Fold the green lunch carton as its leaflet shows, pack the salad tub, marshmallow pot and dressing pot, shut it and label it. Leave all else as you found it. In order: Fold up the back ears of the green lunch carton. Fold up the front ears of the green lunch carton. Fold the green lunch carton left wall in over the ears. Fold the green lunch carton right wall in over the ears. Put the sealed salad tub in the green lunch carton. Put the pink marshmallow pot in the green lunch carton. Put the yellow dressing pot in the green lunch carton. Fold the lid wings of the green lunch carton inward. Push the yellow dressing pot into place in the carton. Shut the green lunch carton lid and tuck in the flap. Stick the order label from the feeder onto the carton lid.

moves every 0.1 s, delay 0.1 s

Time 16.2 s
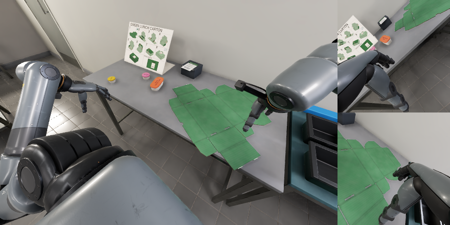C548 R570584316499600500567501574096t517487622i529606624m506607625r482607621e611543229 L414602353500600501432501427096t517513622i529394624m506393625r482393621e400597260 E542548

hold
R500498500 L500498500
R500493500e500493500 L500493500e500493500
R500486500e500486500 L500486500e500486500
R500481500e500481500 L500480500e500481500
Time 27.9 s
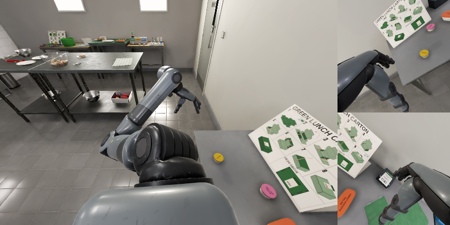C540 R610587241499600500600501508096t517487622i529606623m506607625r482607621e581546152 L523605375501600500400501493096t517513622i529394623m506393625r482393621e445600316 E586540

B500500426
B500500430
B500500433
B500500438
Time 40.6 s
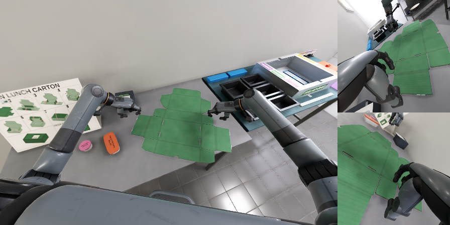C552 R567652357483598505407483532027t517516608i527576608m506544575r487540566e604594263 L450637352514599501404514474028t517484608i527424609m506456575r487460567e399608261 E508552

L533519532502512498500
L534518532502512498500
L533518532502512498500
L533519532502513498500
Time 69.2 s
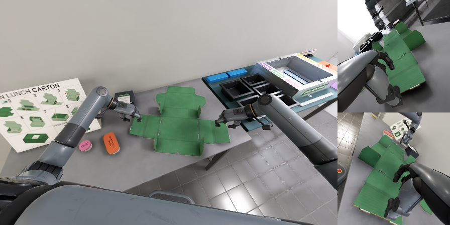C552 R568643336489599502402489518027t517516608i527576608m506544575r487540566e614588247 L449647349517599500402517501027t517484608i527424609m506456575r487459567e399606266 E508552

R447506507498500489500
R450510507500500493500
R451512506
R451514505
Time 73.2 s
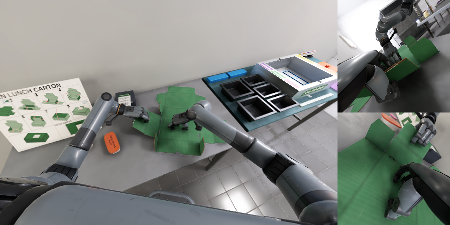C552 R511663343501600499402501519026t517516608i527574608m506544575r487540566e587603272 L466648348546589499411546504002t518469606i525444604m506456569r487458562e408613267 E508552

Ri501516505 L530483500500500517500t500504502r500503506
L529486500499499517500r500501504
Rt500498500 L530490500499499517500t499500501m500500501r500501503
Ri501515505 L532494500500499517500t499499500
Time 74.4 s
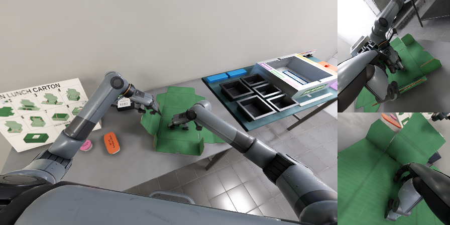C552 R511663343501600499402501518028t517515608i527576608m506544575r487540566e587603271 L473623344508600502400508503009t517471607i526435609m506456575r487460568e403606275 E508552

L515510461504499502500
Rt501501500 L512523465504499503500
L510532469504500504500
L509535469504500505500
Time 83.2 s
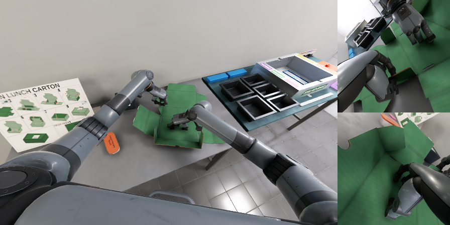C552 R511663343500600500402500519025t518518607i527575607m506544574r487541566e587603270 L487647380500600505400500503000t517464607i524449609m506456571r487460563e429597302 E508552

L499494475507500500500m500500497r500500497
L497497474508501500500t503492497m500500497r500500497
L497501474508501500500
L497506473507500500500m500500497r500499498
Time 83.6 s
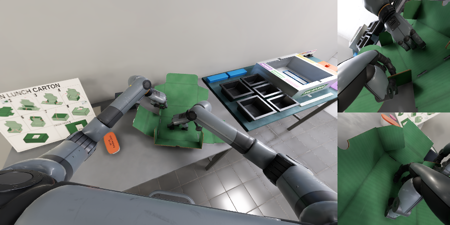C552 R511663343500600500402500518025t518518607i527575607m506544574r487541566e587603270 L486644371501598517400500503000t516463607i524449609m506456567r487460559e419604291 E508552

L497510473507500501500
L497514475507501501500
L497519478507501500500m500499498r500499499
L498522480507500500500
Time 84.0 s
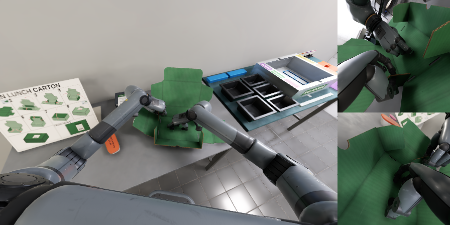C552 R511663343500600500402500518025t518518607i527575607m506544574r487541566e587603271 L485646360501596529400500503000t517463606i524449608m506456565r487459558e412609279 E508552

L499523488504500501500
L499521497r500499499
L499517502
L498515504499500500500
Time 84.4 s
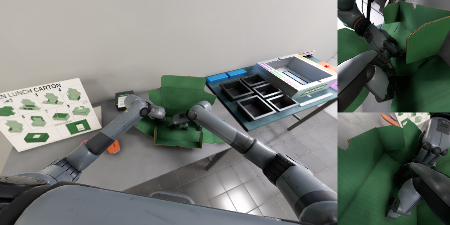C552 R511663344499600501402499519025t517518607i527575607m506544574r487541566e587604272 L485651356501593536400500503000t517465607i524450608m506454561r487458557e409612272 E508552

hold
L498513505
hold
R502507500t500498501
R503493500t500497502i500503502m500500501r500500501
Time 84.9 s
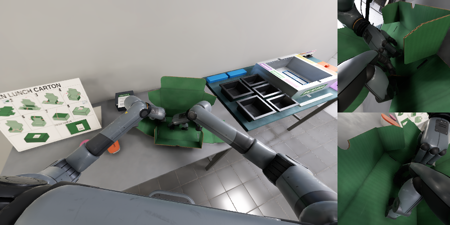C552 R511663344499600501402499519025t517518607i527575607m506544574r487541566e587604272 L485651356502593537400500503000t517465607i524451607m506454561r486457556e409612271 E508552

R505476500t500496503i500504504
R511463500500500502500t500496503i500504503m500500501
R518461497500500503500
R522462496500499504500
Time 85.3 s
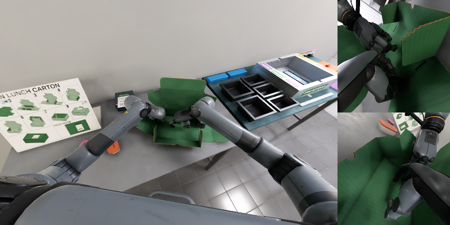C552 R513653342499600500402499519030t517515609i527579611m506544574r487541566e591601269 L485652355502593536400500503000t516465607i524451608m506454560r486457556e409612270 E508552

R525464496501499505500
R530471495501498506500
R535479494500498507500
R541489493500498508500
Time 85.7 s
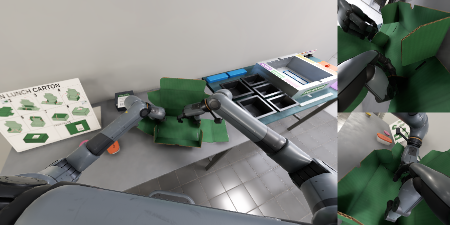C552 R524638339491600502402491517032t517513610i527580612m506544575r487541566e601596264 L485652356502593536400501503000t516465607i524451608m506454560r486457556e409612270 E508552

R545496492500498509500
R546499493500498509500
R542499494501499508500
R524500496500499505500
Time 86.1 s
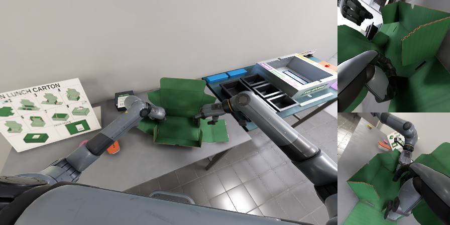C552 R543634336478598503403478514032t517513610i527580612m506544575r487541566e609593252 L485652356502593536400500503000t516465607i524451608m506454560r486457556e409612270 E508552

R507501500
hold
hold
hold
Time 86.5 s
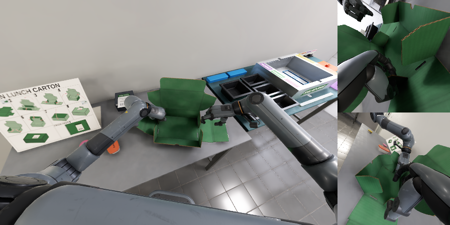C552 R549633334474596503404473513032t517513610i527580612m506544575r487541566e611593249 L485652356502593536400501503000t516465607i524451608m506454560r486457556e409612270 E508552

hold
R500502502
R500502503
Re501497501
hold
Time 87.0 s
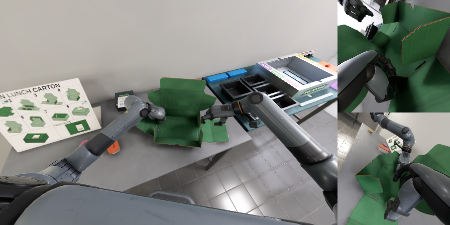C552 R549634335474596503404474513032t517513610i527580612m506544575r487541566e611593249 L485652356502593536400500503000t516465607i524451608m506454560r486457556e409612270 E508552

hold
hold
Rt504502501i500503501m500500501
Rt528517504i502518504m500499515r500499507
Rt548540495i504540501m500529544r500509533
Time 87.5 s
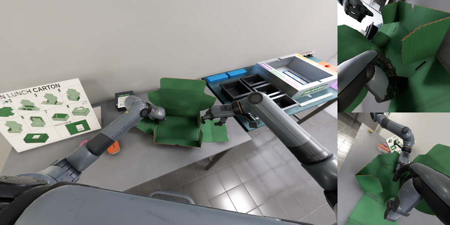C552 R549634335474596503404474513032t517513611i527580612m506544575r487541566e611592250 L485652356502593536400500503000t516465607i524451608m506454560r486457556e409612270 E508552

Rt549561479i505550491m500581544r497550552
Rt523570464i504541484m500602516r492593532
Rt496557466m500580488r491595499
Rt484534479i501510492m500536481r494561478
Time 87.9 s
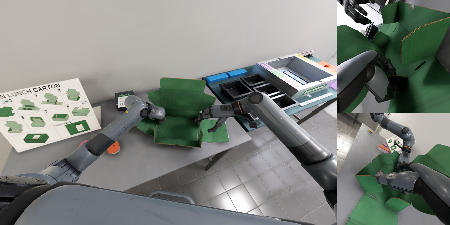C552 R549634335474596503404474513036t575569595i532631607m506611626r484582620e611592250 L485652356502593536400500503000t516465607i524451608m506454560r486457556e409612270 E508552

Ri501505495m500510491
Rt493505498i501504496m500507493r499506493
R500506498501500503500
R502516492501500509500r500501499
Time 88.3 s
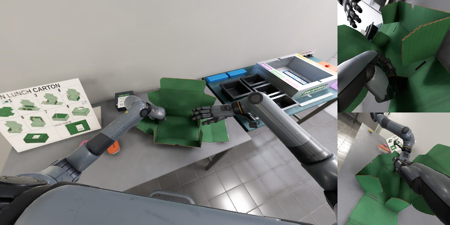C552 R549634335474596503404474513026t560602574i533641598m506648606r478643598e611592250 L485652356502593536400500503000t516465607i524451608m506454560r486457556e409612270 E508552

R503523487501499512500t501500500m500502498
R503525485502499513500t500500499
R503525485502499514500t500500499
R503525485501499514500t497501500
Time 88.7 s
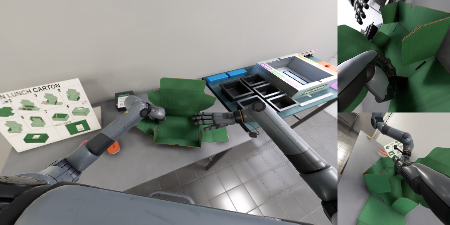C552 R549642329459591505410458511029t560602574i533642597m506653601r478644597e609598242 L485652356502593536400500503000t516465607i524451608m506454560r486457556e409612270 E508552

R503524488501499511500t494502501
R502523493500499507500t496502501
R500522497500499504500t500501500
R500520499
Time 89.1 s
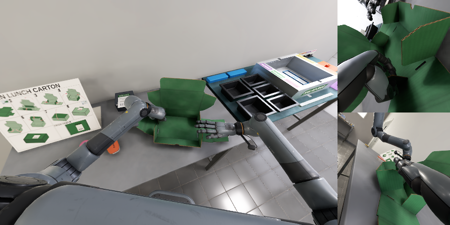C552 R550652324444582506418443509027t557604574i533642597m506653601r478644597e604604238 L485652356502593536400500503000t516465607i524451608m506454561r486457556e409612270 E508552

R500515504
R501509510
R502506514
R502506515
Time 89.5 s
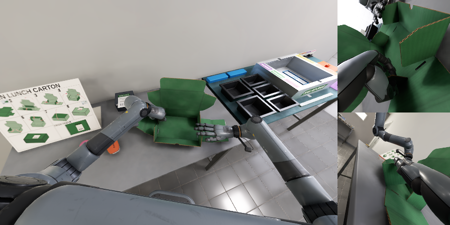C552 R550658325442581506419442508029t558603573i534645594m506653601r478644597e601606241 L485652356502593536400500503000t516465607i524451608m506454561r486457556e409612270 E508552

R501507515
R502508515
R502509514
R501510513i499494508
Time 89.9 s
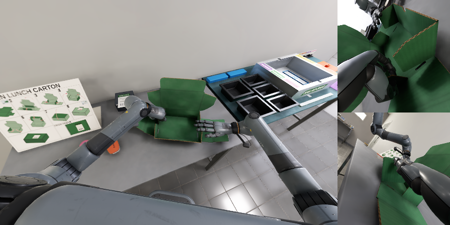C552 R551659332441581506420441508030t558603573i534646591m506653601r478644597e599607248 L485652356502593536400500503000t516465607i524451608m506454561r486457556e409612270 E508552

R501511513i499493509
R501512512i499492510
R502514510i499493509
R502516509i499493509
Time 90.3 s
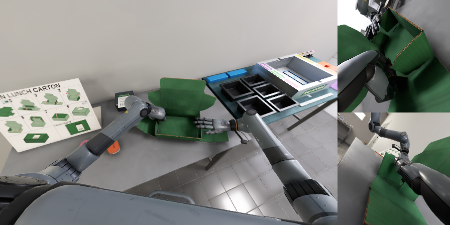C552 R552662337441580506420441509030t558603573i534647591m506653601r478644597e596607254 L485652356502593536400500503000t516465607i524451608m506454561r486457556e409612270 E508552

R501515506i499492510
Ri499490511
Ri499489512
Ri499490512
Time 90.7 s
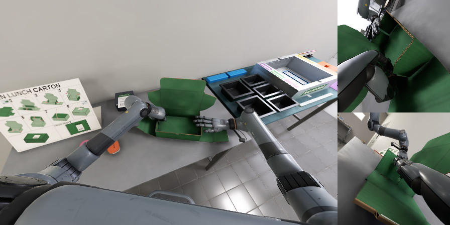C552 R552664340440580507421440509030t558603573i534646592m506653601r478647593e594606259 L485652356502593536400501503000t516465607i524451608m506454561r486457556e410612270 E508552

Ri499491510r501496505
Ri499491511r501495506
Ri499489512 Lt503491496i500506496m500500502
Ri499489512r501494507 L498508501t501496498i500503498m500500501
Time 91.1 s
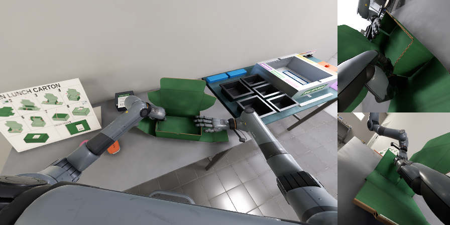C552 R552663340440580507421440509029t558603573i534645594m506653601r478647594e594606259 L485652356502593536400501503000t516465607i524451608m506454561r486457556e410612270 E508552

Ri498488512r501494507 L498506502t500501500i500499500
L497504503
Ri499489511r501494507 L496502504t500502500i500498500
Rr501494507 L496500505499499500500t500502500i500498500
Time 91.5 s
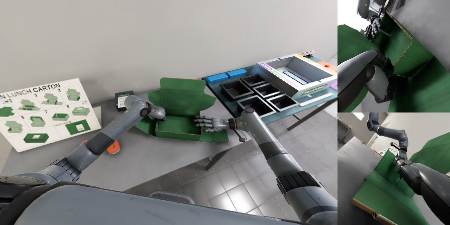C552 R552663341440580507421439509028t558603573i533642597m506653601r478645595e593606259 L485652356501594535400500503000t515466607i524450608m506454561r486457556e409612271 E508552

Ri499490510 L496498506t500504500i500495500m500501501r500500501
Ri499491509r501493508 L497491505498499500500t501509501i501487501m500500505r500501505e501500504
Re502499499 L499483504497500500500t502513500i502482501m500504509r500503506e501498506
Rr501492509 L501477502497500500500t502514501i502480501m500503510r500502507
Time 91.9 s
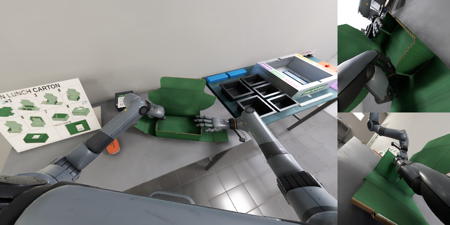C552 R552663341440579507421439509027t558603573i533641598m506653601r478646595e594606259 L484650357501594534400500502005t516471607i525444608m506454562r487458558e409612271 E508552

Ri499492508 L500474501497500500500t501509500i501487500m500501508r500501505
Rr501492509 L499470499492500500500t500503500m500499505r500500504
Ri499493508r501492509 L495465497487500500500m500499503
Rr501492509 L482470495486501498500
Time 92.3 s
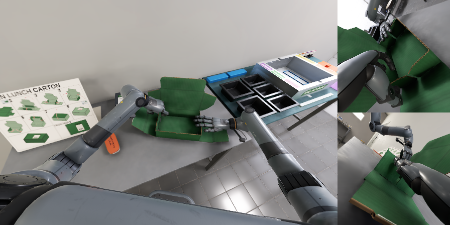C552 R552663341440579507421439509027t558603573i533641598m506653601r478645596e594606259 L483638356501596528400500502026t517483608i527425609m506457573r487460565e409609276 E508552

Ri499493507r501491509 L465482494487502495500r500500501
R500513496i499493507 L455490493489502492500
Rr501491509 L452493494491502491500
L451496496492501490500e487498485
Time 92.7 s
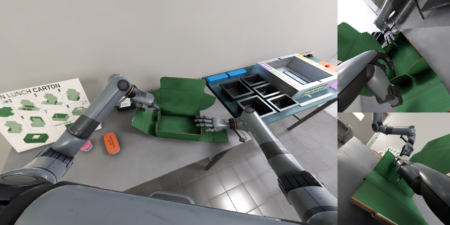C552 R552663341440579507421439509027t558603573i533642598m506653601r478644597e594606259 L470629353508599510400507504025t517483608i527425609m506456575r487460567e403605276 E508552

Rr501491509 L451499499494500488500
L452504501495500487500
Rr501491509 L452510503497501486500
Rr501491509 L454517505498500486500
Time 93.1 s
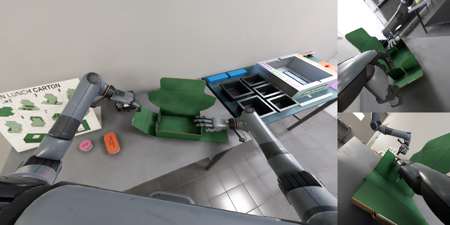C552 R552663341440579507421439508028t558603573i533642597m506653601r478643598e594606259 L450628351525597501403525504025t517483608i527425609m506456575r487460567e398604270 E508552

L457522506498500486500
L471517505499500490500
Ri499494507r501492509 L489508503500500496500
hold
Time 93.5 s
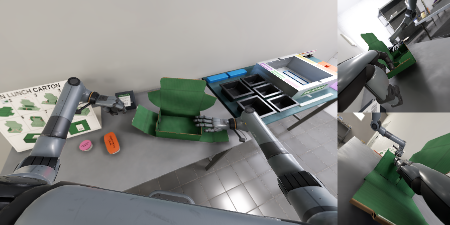C552 R552663340440579508421439508028t558603573i533642597m506653601r478643598e595606259 L433635353544590499410544504025t517483608i527425609m506456575r487460567e398603271 E508552

Rr501492509 L502500501
Rr501493508
Ri499493507
hold
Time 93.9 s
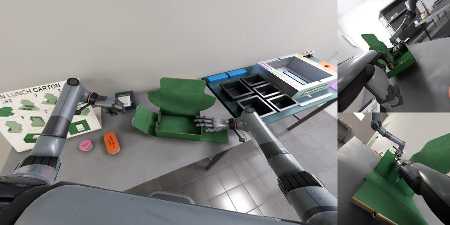C552 R552663341440579508421439508028t558603573i533644596m506653601r478645597e594606259 L432635353544590499410544504025t517483608i527425609m506456575r487460567e398603271 E508552

Ri499493507r501493508 L501501501
Ri499493507
hold
Ri499493508
Ri499493508
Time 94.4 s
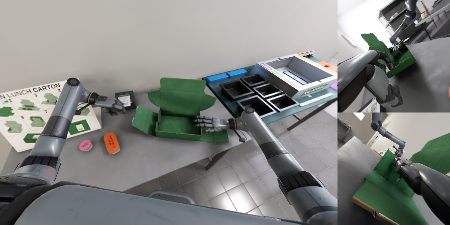C552 R552663341440579508421439508028t558603573i533642597m506653601r478646595e594606259 L432635353544590499410544504025t517483608i527425609m506456575r487460567e398603271 E508552

Li500500501
Ri499493508r501492509 Lt500502505i500496507m500500507r500500502
Rr501491509 Lt500511512i501485514m500492526r501502516
Lt500523515i502475514m500466545r499482544
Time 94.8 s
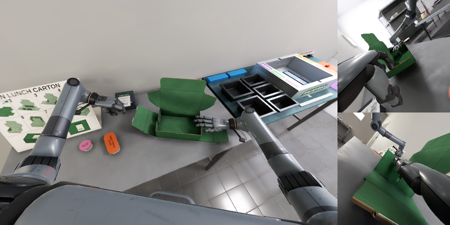C552 R552663341440579508421439508028t558603573i533643596m506653601r478646595e594606259 L432635353544590499410544504028t517484610i527422613m506457578r487460568e398603271 E508552

Ri499493508r501490510 Lt500527509i502475507m500444542r497451552
Rr501491509 Lm500449524r495435537
Ri499493508r501490510 Lm500465506r496454514
Ri499493508 Lt500504499m500484499r498478500
